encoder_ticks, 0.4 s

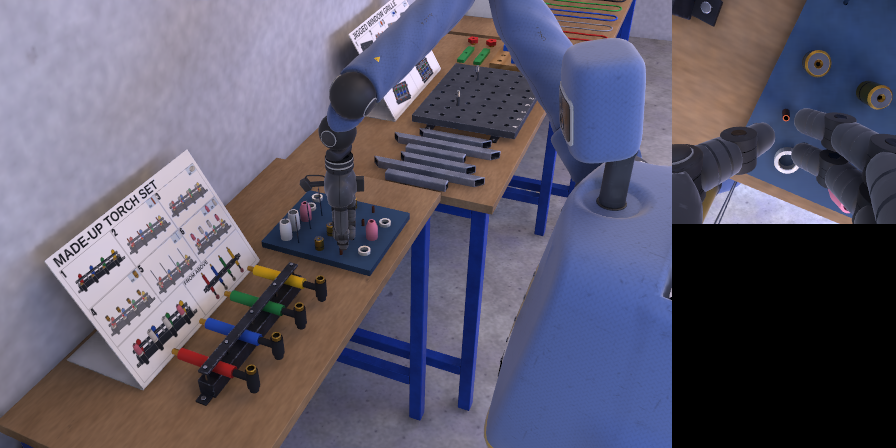R joints 133 30 -123 125 -62 24 -118, 610 -120 51, 0 0 -100, 48 -88 0, 14, tips 0 -19 176, 15 17 178, -15 17 178. Torso joints 505. Base. Camera -79 963 998, 45 -68 -58, -86 -52 -5
3559,2395,652,3473,1338,2326,702,14,0,-19,176,15,17,178,-15,17,178,505,0,0,2048

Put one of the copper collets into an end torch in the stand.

3550,2395,649,3474,1341,2315,702,14,0,-20,176,15,17,178,-15,17,178,505,0,0,2048
